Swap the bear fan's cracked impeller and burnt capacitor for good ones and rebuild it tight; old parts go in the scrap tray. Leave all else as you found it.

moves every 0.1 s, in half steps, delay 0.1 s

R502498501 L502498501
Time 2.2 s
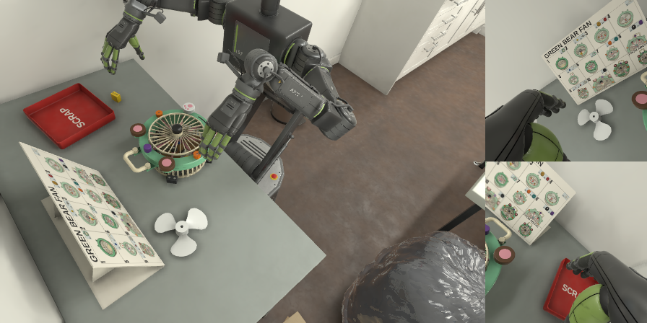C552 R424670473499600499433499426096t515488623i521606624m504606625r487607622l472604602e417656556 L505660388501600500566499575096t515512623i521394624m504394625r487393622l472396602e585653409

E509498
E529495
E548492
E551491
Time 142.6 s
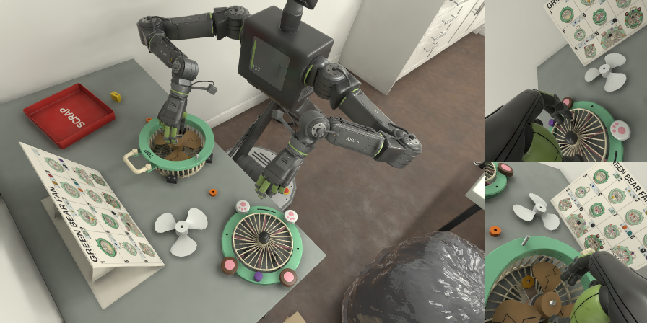C552 R469708433500600500466500406051t515514624i524580625m506581626r490540566l479539559e436670521 L543692375500600500568500574053t515488624i524419625m506419625r490460566l479461560e634663397

hold
hold
R499498506
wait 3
R498504501
R497510502
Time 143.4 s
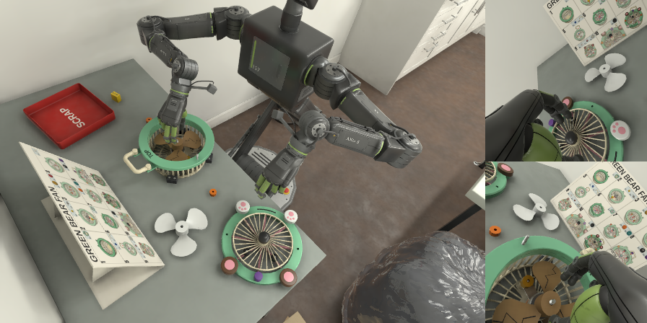C552 R468708433500600500466500406051t515514624i524580625m506581626r490540566l479539559e436670522 L543692375500600500568500574053t515488624i524419625m506419625r490460566l479461560e634663397

R498514504
R498514504
R500518503
R500522503
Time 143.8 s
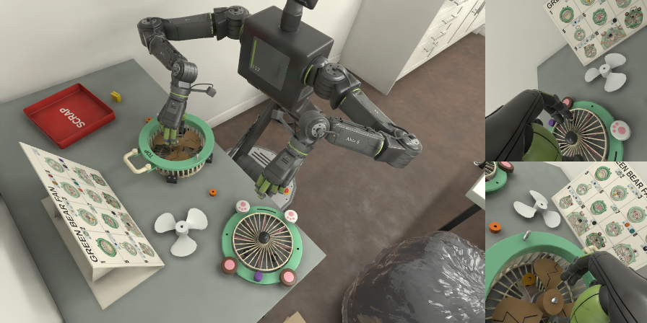C552 R468711433500600500466500406051t515514624i524580625m506581626r490540566l479539559e436671522 L543692375500600500568500574053t515488624i524419625m506419625r490460566l479461560e634663397

R500524503
R500524503
R500522503
R500516503t500506500i500495500m500495499
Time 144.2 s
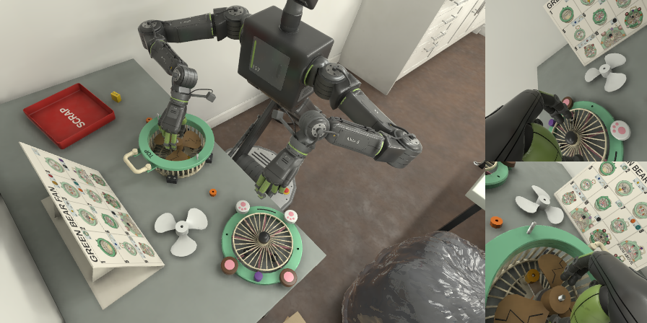C552 R468717433500600500466500406051t515514624i524580625m506581626r490540566l479539559e436674523 L543692375500600500568500574053t515488624i524419625m506419625r490460566l479461560e634663397

R501508502500502500500
Ri500495500m500495500
Rt500504500i500495500m500496500
R500498503i500495500m500496500
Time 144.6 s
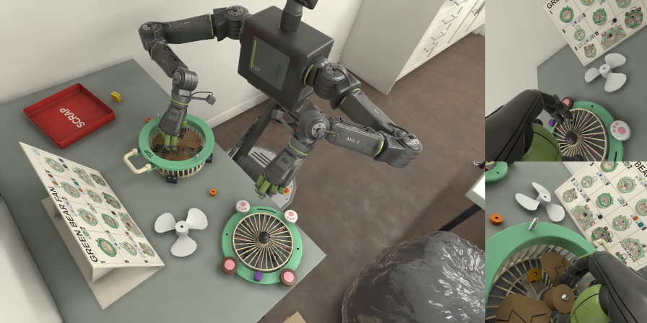C552 R468719433500600500466500406041t515519624i524575625m506575625r490540566l479539559e436676523 L543692375500600500568500574053t515488624i524419625m506419625r490460566l479461560e634663397

Rt500503500i500495500m500495500
Rt500503500i500495500m500496500
Rt500499500i500499500m500496500
Rt500504500i500498500m500499500
Rt501513498i499495499m500496499r500500497l500501498
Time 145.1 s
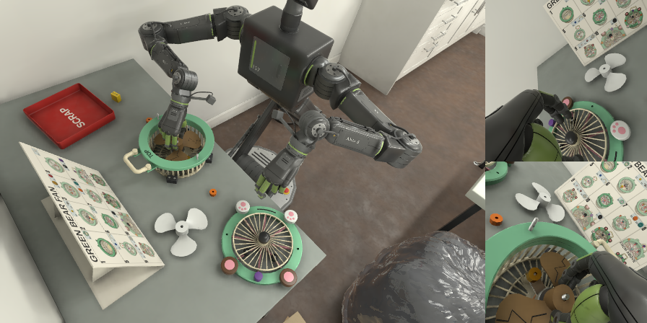C552 R468719433500600500466500406035t515520624i524570626m506570625r490540566l479539559e436676523 L543692375500600500568500574053t515488624i524419625m506419625r490460566l479461560e634663397

Rt501521495i499491497m500492497l501500497
Rt502521494i499490497m499491496r500500497l501501497
Rt502521494i499487497m499489496r500500497l501501498
R500496503r500500497l500500498
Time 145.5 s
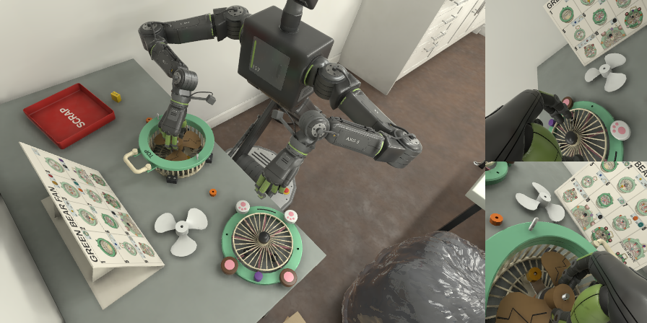C552 R468719433500600500466500406031t515523624i524570625m506570625r490540563l479540556e436676523 L543692375500600500568500574053t515488624i524419625m506419625r490460566l479461560e634663397

R500488503r500500497l500500498
R500478503i498488497r500500497l500500498
R500468503t500515497i498491498m500493498l500501498
R500460503r500501497l500501498e496472498
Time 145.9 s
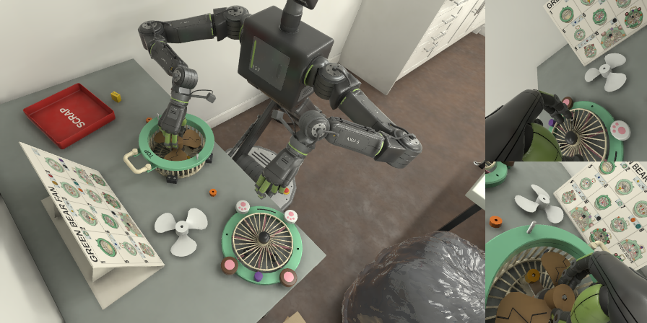C552 R468716433500600500466500406031t516523624i524569625m506570625r490540559l479540553e436675523 L543692375500600500568500574053t515488624i524419625m506419625r490460566l479461560e634663397

R500448503t501517496i499490498m500492498l500501498
R500440503t501520495i499489497m500491497
R495434504t501522494i499488497m500490497r500501499l500501499
R488432504
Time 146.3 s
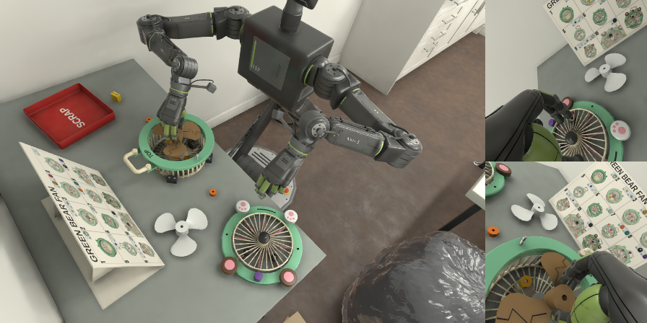C552 R468705434500600500466500406031t515523624i524569625m506570625r490541557l478541551e436669522 L543692375500600500568500574053t515488624i524419625m506419625r490460566l479461560e634663397

R476440509t502522494
R463456514500502500500i498489497r499501499
R445474518500504500500
R432486524500504500500
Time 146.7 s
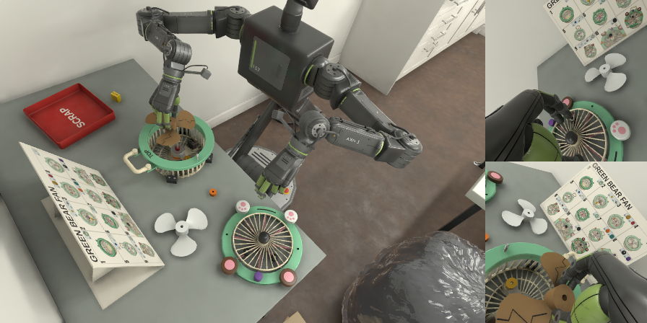C552 R462694435499600500465500406031t515523624i524569625m506570625r490542556l478542551e435663524 L543692375500600500568500574053t515488624i524419625m506419625r490460566l479461560e634663397

R420494528499506498500
R413498529499506498500
R406498529500506500500e496496549
R400498532500506500500
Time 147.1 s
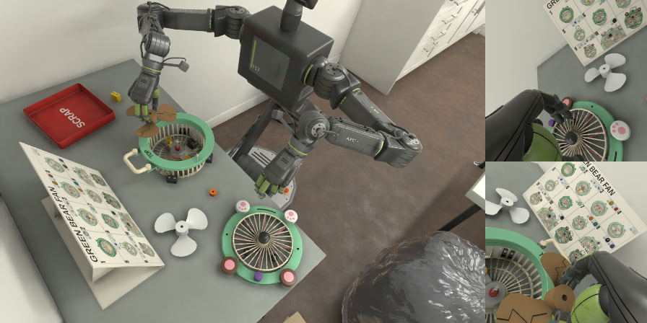C552 R444693441500600500461500408031t515523624i524569625m506570625r489543556l478542551e434664534 L543692375500600500568500574053t515488624i524419625m506419625r490460566l479461560e634663397

R398500533498508501500
R399506534498508501500
R401516533500506500500
R401524530500506500500
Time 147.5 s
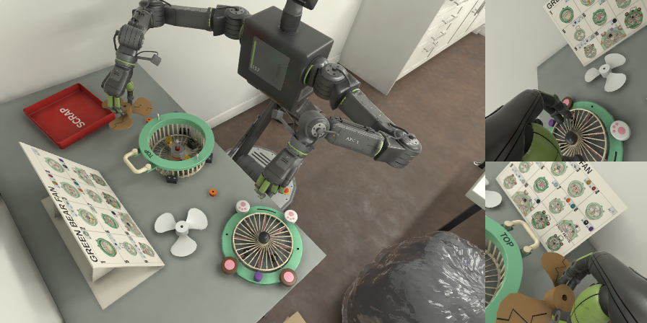C552 R421694447500600500456500410031t515523624i524569625m506570625r489543556l478542551e434664543 L543691375500600500568500574053t515488624i524419625m506419625r490460566l479461560e634663397

R404530531500508500500
R403532532500508503500
R403532532500506503500e500506500
R407532531498506501500e500504497
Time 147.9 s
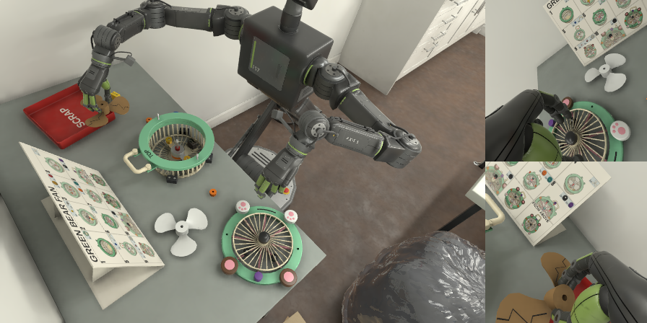C552 R399701454500600500452500412031t515523624i524569625m506570625r489543556l478542551e434667546 L543691375500600500568500574053t515488624i524419625m506419625r490460566l479461560e634663397

R410530528498506501500
R414530527500506500500
R422524524500506500500
R429522523500506503500
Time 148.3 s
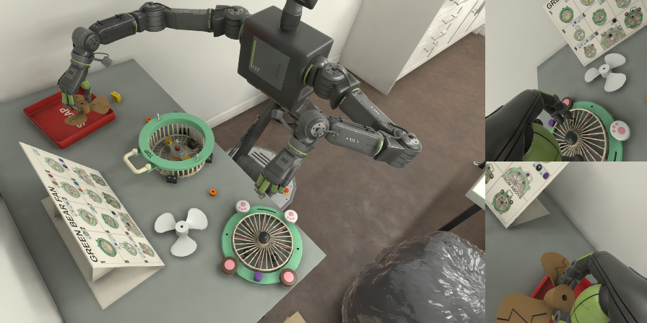C552 R379709460501600500448501415031t515523624i524569625m506570625r489543556l478542551e434668543 L543691375500600500568500574053t515488624i524419625m506419625r490460566l479461560e634663397

R439518520500504503500
R447516517500504503500
R457512514500504503500
R463508512
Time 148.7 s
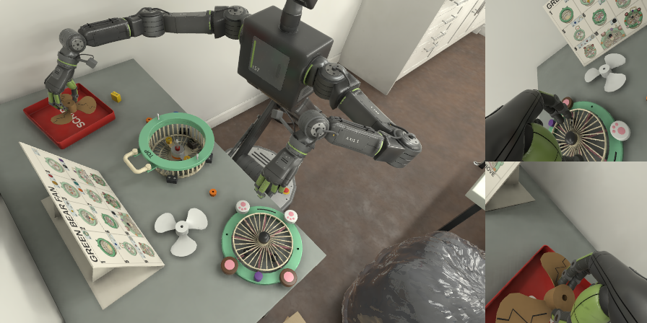C552 R366713464500600500445500416031t515523624i524569625m506570625r489543556l478542551e434670536 L543691375500600500568500574053t515488624i524419625m506419625r490460566l479461560e634663397

R473504508500502500500t503518495i498490497m500491497
R482502507500502500500t503516497i498491498m500492498
R493500503t502515497m500493498
Ri499491498
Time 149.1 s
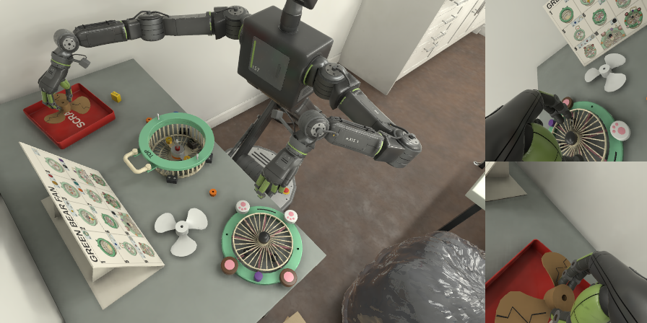C552 R361715465500600500444500417032t516522624i523569625m506569625r489543556l478542551e435670529 L543691375500600500568500574053t515488624i524419625m506419625r490460566l479461560e634663397

hold
hold
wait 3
R504496502
hold
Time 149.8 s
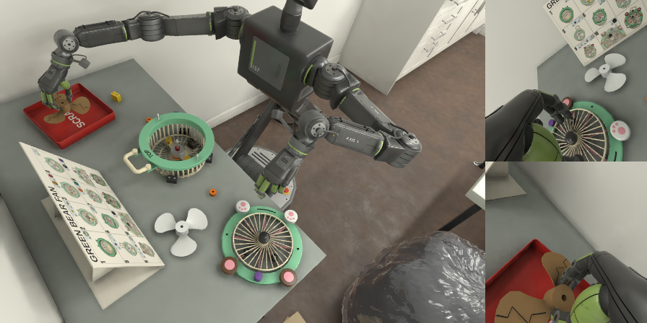C552 R361715465500600500444500417032t516522624i524569626m506569625r489543556l478542551e435670529 L543691375500600500568500574053t515488624i524419625m506419625r490460566l479461560e634663397

R503498500t500516496
hold
hold
R501502502
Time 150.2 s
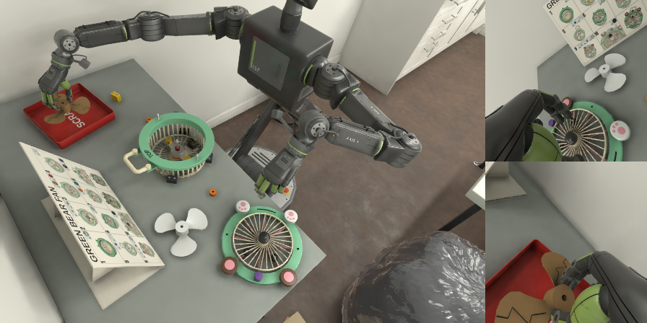C552 R361715465500600500444500417032t516522624i524569626m506569625r489543556l478542551e435670529 L543691375500600500568500574053t515488624i524419625m506419625r490460566l479461560e634663397

R500508500
R500516500
R502522499
R503528500
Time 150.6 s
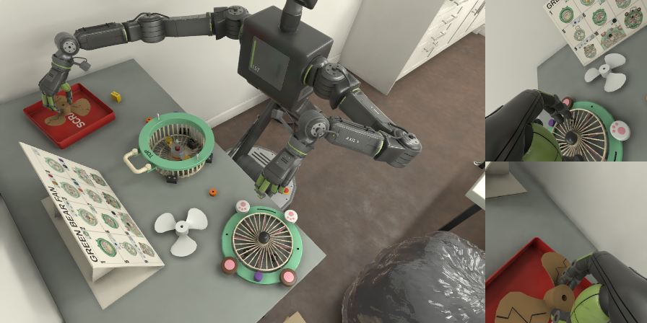C552 R360718465500600500444500417032t516522624i524569626m506569625r489543556l478542551e435671528 L543691375500600500568500574053t515488624i524419625m506419625r490460566l479461560e634663397

R503532500
R502534503
R501534502
R501530502
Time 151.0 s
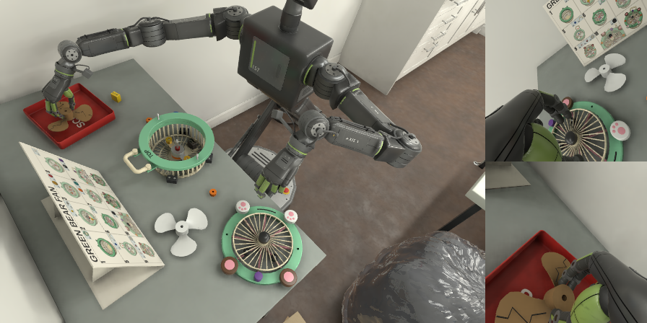C552 R360726465500600500444500417032t516522624i524569626m506569625r489543556l478542551e435674527 L543691375500600500568500574053t515488624i524419625m506419625r490460566l479461560e634663397

R503524500t499516497
R502512503
R502502503t500512498i499494499m500495499
Rt501504499i500498499m500498499
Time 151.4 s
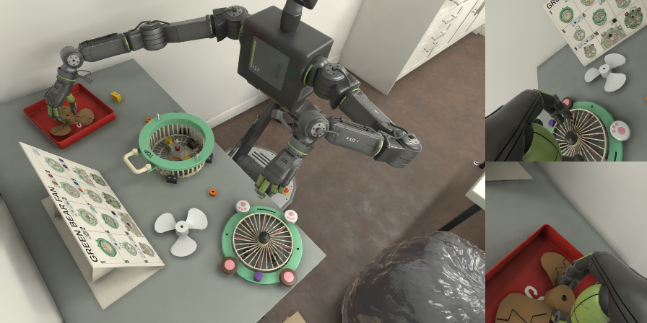C552 R360731465500600500444500417032t515522625i524569626m506569625r489543556l478542551e436676525 L543691375500600500568500574053t515488624i524419625m506419625r490460566l479461560e634663397

Rt501499500i500501500m500501500
R501496502t501497500i500503500m500503500
Rt501495500i500505500m500505500
R501494502t500488500i500514500m500512500r500500503l500498504
R501492502t500491500i500511500m500510500r500499504l500499503
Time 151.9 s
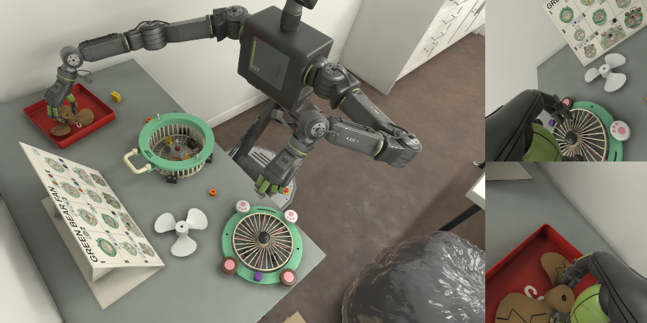C552 R360730465500600500444500417041t516518625i524573626m506574625r489543556l478542551e436676525 L543691375500600500568500574053t515488624i524419625m506419625r490460566l479461560e634663397

Rt499495500r500498507l501498506
Ri500501500r500499504l501500503
Rt500501500r500501503l500500503
Rr500500502l500500502
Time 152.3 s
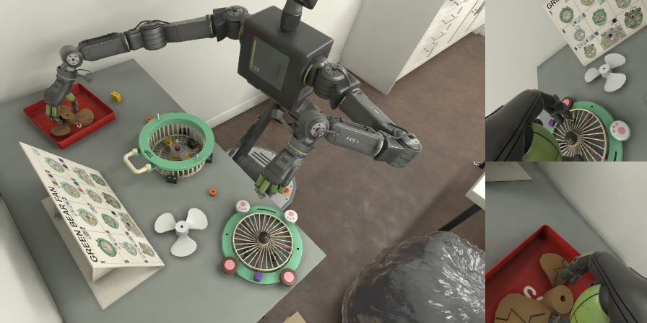C552 R360730465500600500444500417057t515510625i524583626m506583625r490541563l478540557e436676525 L543691375500600500568500574053t515488624i524419625m506419625r490460566l479461560e634663397

R504494502 L500498503500502500500t500495500i500505500m500505500
R504484502 L495500509498508504500
R501472502t500505500i500495500m500495500r500499502l501499501 L488502517495516507500t500495500i500505500m500505500
R506456501500498500500 L482504525492524509500t500496500i500505500m500505500
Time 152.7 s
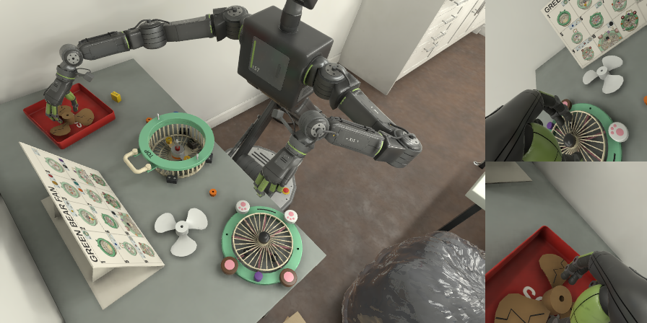C552 R360728465500600500444500417056t515511625i524583626m506583625r490541564l478540558e436676526 L542692376498600499571502571045t515484624i524423625m506423625r490460566l479461560e634663397

R514448499500496500500e492474522 L477506532490532513500t500496500i500505500m500505500
R527450496499492498500t500505499i500497499m500497499 L470508539488540517500t500496500i500505500m500505500
R543458493499486498500t500499500i500499500m500499500 L462510546488548520500t500496500i500505500m500505500
R562470488499480498500t499500500 L456512551489554524500t500496500i500505500m500505500
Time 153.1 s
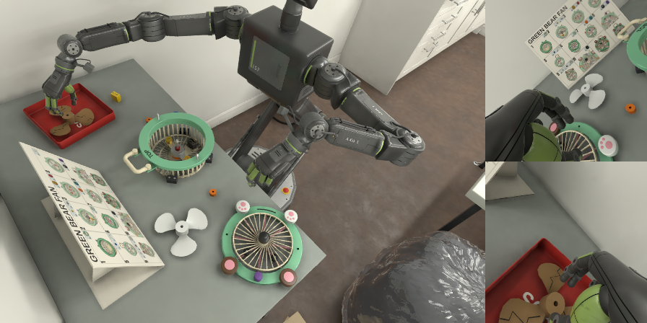C552 R364718464500600500448500415044t515518624i524577625m506577625r490540566l479539559e434671531 L535694383487599492586515549035t515479624i524430625m506429625r490460566l479461560e637663399

R577478487498476497500t500499500 L453514553492558529500t500496500i500505500m500505500
R593478485499470496500 L451514554495562529500t500496500i500505500m500505500
R599474483499468496500 L452514552497562531500t500495500i500505500m500505500
R597476481498468494500 L453514547501558530500t500495500i500505500m500505500
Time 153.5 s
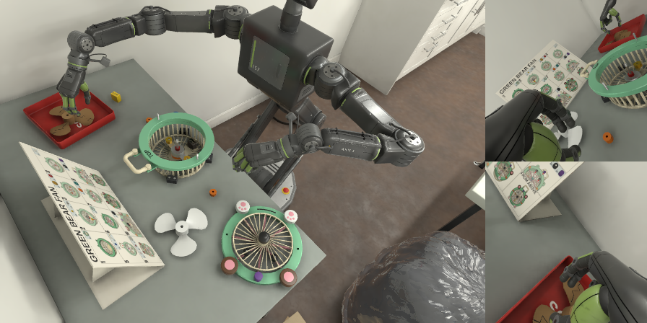C552 R382713461501600499465500406045t515517624i524577626m506577625r490540566l479539559e434672542 L524697395466594498594534507024t516475624i524436625m506436625r490460566l479461560e638665400

R593476482498468494500 L455514543502554529500t499495500i500505500m500505500
R594476483499468496500 L453514543507554528500t499495500i500505500m500505500
R599476483501468494500e502494512 L449514546510558528500t500495500i500505500m500505500
R602476480501466494500e500490503 L451512544511556527500t500495500i500505500m500505500
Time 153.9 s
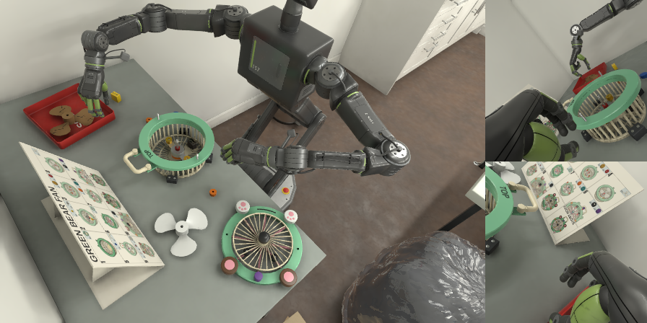C552 R402708457504600499488500401045t515517624i524577626m506577625r490540566l479539559e434672548 L513700405450585519580553471011t515468625i524442625m506442625r490460566l479461560e631673396

R603474479501466494500 L457510539512550524500t500495500i500505500m500505500
R605472480499466496500 L465508533511542520500t500495500i500505500m500505500
R603472482499466496500 L471506528510534515500t500495500
R603474482501466494500 L478506523507526509500t500495500
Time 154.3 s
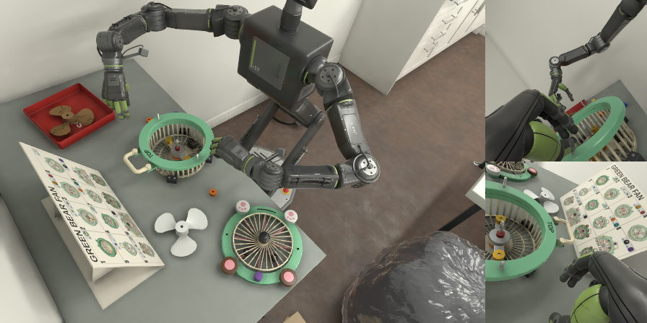C552 R425703452506600501514500401045t515517624i524577626m506577625r490540566l479539559e434670547 L503702414448573544556568452000t515462625i524448626m506448626r490460566l479461560e614688393

R602476480501466494500 L484504515505518506500t500498499i499502499m500501499
R603478479501466494500 L492500509502510503500t501492497i499504498m500504498r500500499l500500499
R602482480502466496500 Lt501485494i498508497m499508496r500500497l500500498
R603494482502466496500e501500453 L503498500500500500500t501487496i498506498m499506497l501500497
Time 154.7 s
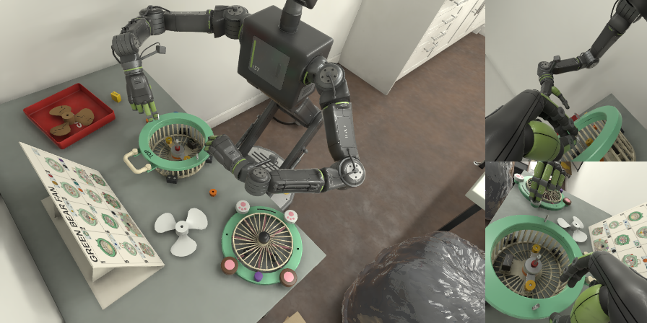C552 R447699448509600504538500408045t515517624i524577626m506577625r490540566l479539559e434671541 L500703417451570552547572449000t515459624i524450625m506450625r490460566l479461559e605693393

R603506482502468496500e503502452 Lt500497500i499501500m500501500r500500497
R592516483502470496500 Lr500500497l501500497
R581522486502474496500 Lr500500497
R562526488500480497500 Lt500497499r500499498l500499499
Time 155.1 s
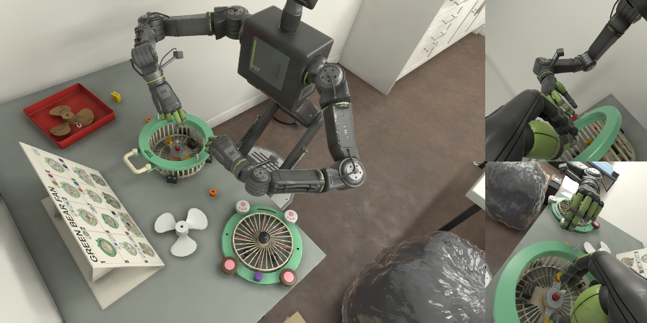C552 R468701444510599508559501419045t515517624i524577626m506577625r490540566l479539559e435672531 L500703417451570553547572449000t515459625i524450625m506450625r490460562l480461556e605693393

R548530493500484497500 Ll499499500
R533526497500488497500 Lr499499501
R522520498 Ll500500501
R513510500500498500500 Lr500500501
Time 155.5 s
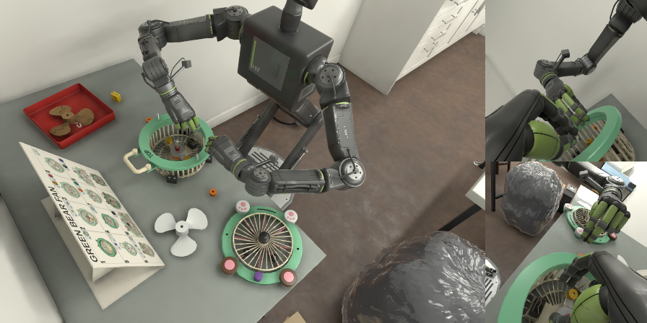C552 R477707442510599510568500426045t515517624i524577626m506577625r490540566l479539559e436676525 L500703417451570553547572449000t515459625i524450625m506450625r490459561l478460555e605693393

R504504502
hold
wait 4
R498498501
L501500502
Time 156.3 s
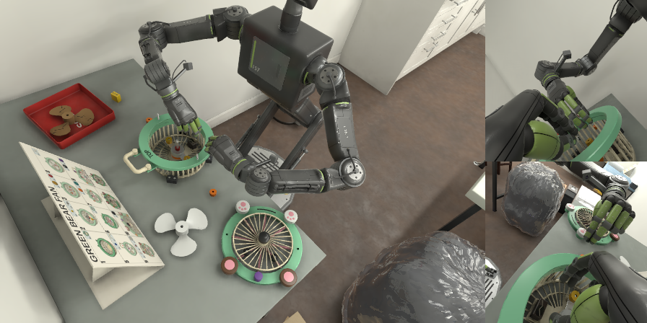C552 R478708442510599510568500427045t515517624i524577626m506577625r490540566l479539559e436677524 L500703417451570552547572449000t515459625i524450625m506450625r490459562l479460556e605693393

R500498503
hold
hold
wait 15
R496504501 L498502504
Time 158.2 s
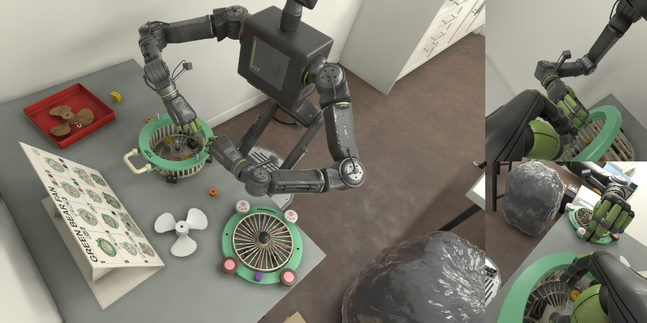C552 R478708442510599510568500427045t515517624i524577626m506577625r490540566l479539559e436677524 L501703416451570553547572449000t515459625i524450625m506450625r490459562l479460556e605693393

R493512501 L495506507
R495520504 L492510509
R502526506 L490514510
R505534506 L490516513
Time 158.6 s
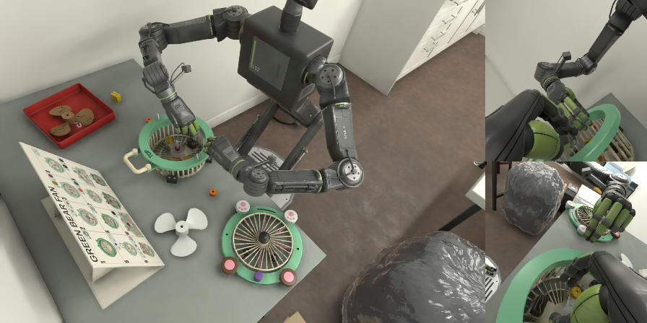C552 R477712442510599510568501427045t515517624i524577626m506577625r490540566l479539559e436678525 L499705418451570552547572449000t515459625i524450625m506450625r490459562l479460556e604694393

R505540506 L488516514
R505542506 L490516513
R508544507 L490516513
R506544508e503516507 L490514513
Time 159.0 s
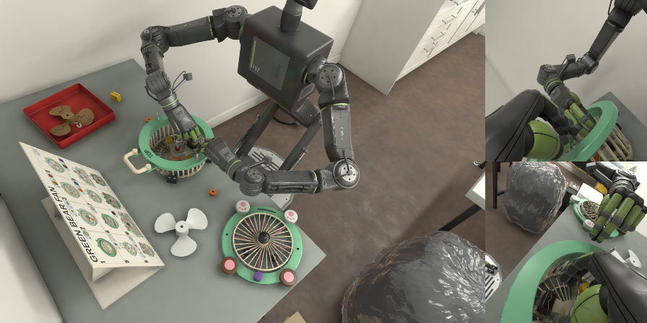C552 R478721443510599510568500427045t515517624i524577626m506577625r490540566l479539559e437682527 L497709420451570553547572449000t515459625i524450625m506450625r490459562l479460556e602697394

R505542506e503514507 L490514510
R505536506e504514505 L492512509
R504528505t500505500i500494500m500495500 L495508509
R502516503
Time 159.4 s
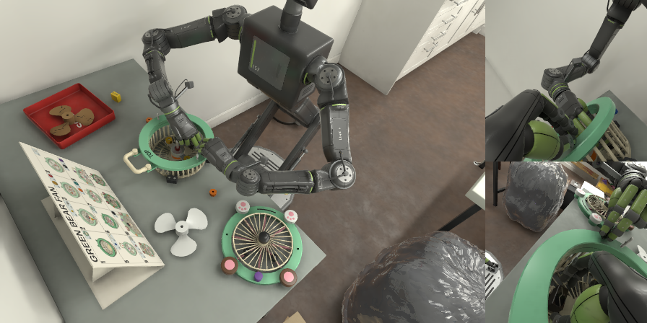C552 R479730444510599510568501427045t515517624i524577626m506577625r490540566l479539559e438686528 L494712422451570553547572449000t515458624i524450626m507450625r490459562l479460556e600698395

Ri500494500m500495500 L500502503t501494498i499504499m499503498
Rt500504500i500494500m500495500 Lt502486494i498508497m499507496
Ri500494500m500495500 Lt502480491i497511495m499510494r500499498l500499498
Rt500503500i500499499m500497499 Lt502483492i497510495m499509495r500500497l501499498
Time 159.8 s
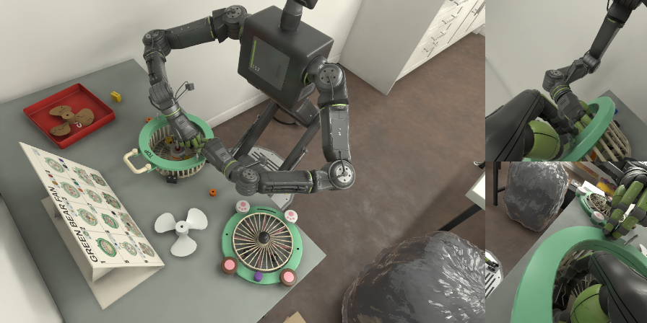C552 R479731444510599510568500427033t515522624i524570626m506571626r490540566l479539559e438687528 L494713422451570553547572449000t515456624i524450626m506450625r490459562l479460556e600699395

Rt500501500m500500499 Lt501490495i498506497m499505497r500500497l501499498
Rt500508498i499493498m500495498r500500499 Lt500499500i500501500m499501500r500499497l500499498
Rt501518496i498487498m500490497r500500497l500500498 Lt500500499i500501500m500499500l500500498
Rt502524492i498483496m499486495l501500497 Lr499499499l500500499
